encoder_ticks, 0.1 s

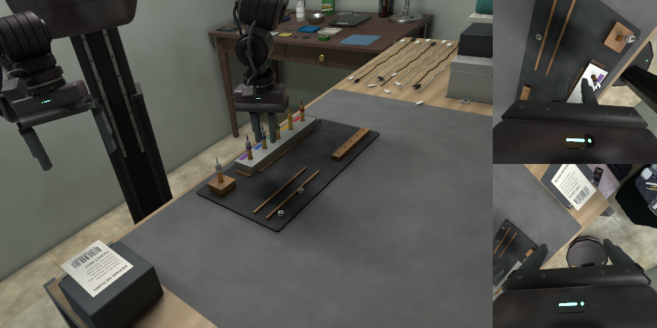R joints 10 -4 -24 113 2 -113 32, 460 -53 220, 16 7 -99, -16 -98 -10, 110. L joints 56 69 -78 108 -74 -17 -93, 388 325 108, 0 0 -100, -61 -79 0, 25. Torso joints 838. Base. Camera 1133 91 539, -82 20 -54, 31 94 -13
2162,2008,1773,3329,2073,761,2416,110,2688,2838,1155,3273,1208,1854,990,25,838,0,0,2048

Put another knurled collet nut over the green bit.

2161,2008,1773,3330,2073,761,2416,110,2691,2780,1165,3197,1204,1851,1070,25,837,0,0,2048
